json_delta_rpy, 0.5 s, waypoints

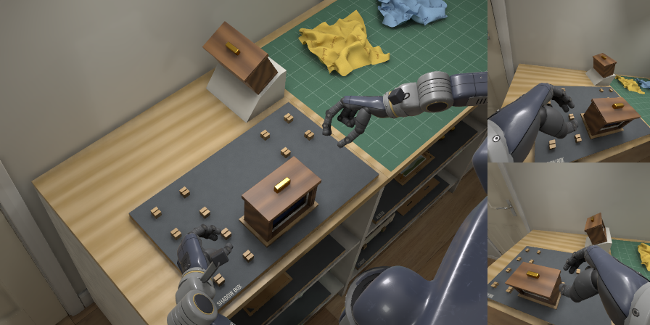R 455 -142 1032, 6 64 -77, 100 -4 4, 28, tips 15 25 125, 24 68 125, 6 68 125, -9 40 66, -21 39 59. L 451 210 980, 4 -79 -61, -100 -3 -3, 23, tips 15 -28 125, 24 -66 125, 6 -66 125, -9 -40 66, -21 -39 59. Base. Camera 2 566 2047, 43 -40 -81, -68 -74 1

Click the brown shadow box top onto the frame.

{"right": {"position": {"x": -6.8, "y": -62.6, "z": 15.3}, "rotation": {"roll": 10.0, "pitch": -0.2, "yaw": -0.1}, "thumb": {"thumb_x": 0.1, "thumb_y": -0.1, "thumb_z": 0.0}, "index": {"index_x": 0.0, "index_y": 0.9, "index_z": 0.0}, "middle": {"middle_x": 0.0, "middle_y": 0.5, "middle_z": 0.1}, "little": {"little_x": 0.1, "little_y": 0.0, "little_z": 0.1}}, "left": {"position": {"x": 0.3, "y": 0.1, "z": -0.3}, "grip": 0.25, "thumb": {"thumb_x": 0.1, "thumb_y": 0.0, "thumb_z": 0.0}, "index": {"index_x": 0.5, "index_y": 0.0, "index_z": 0.0}, "middle": {"middle_x": 0.0, "middle_y": 0.1, "middle_z": 0.0}, "ring": {"ring_x": 0.0, "ring_y": 0.1, "ring_z": -0.1}, "little": {"little_x": 0.4, "little_y": -0.1, "little_z": -0.3}}, "base": {"forward": 0.1, "left": 0.1, "turn_left": 0.0}}
